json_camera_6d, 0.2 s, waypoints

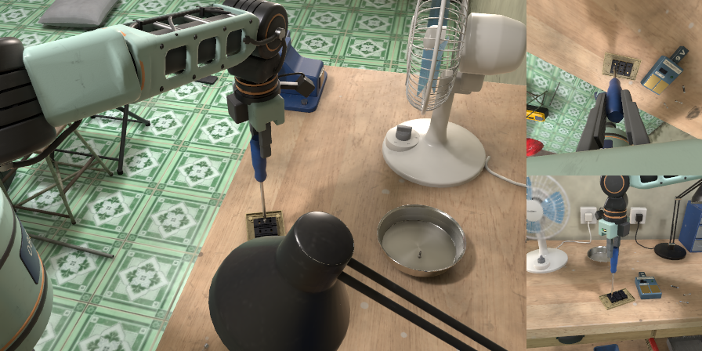R -2 -36 891, 5 73 69, 45 60 -67, 19. Camera 775, -5 -72 -69
{"arm": {"position": [-0.002, -0.036, 0.891], "rotation": [0.892, -0.345, 0.294, 0.450, 0.595, -0.666], "gripper": 0.019}}

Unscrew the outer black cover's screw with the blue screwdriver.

{"arm": {"position": [-0.002, -0.034, 0.888], "rotation": [0.992, 0.044, -0.120, -0.117, 0.687, -0.718], "gripper": 0.000}}
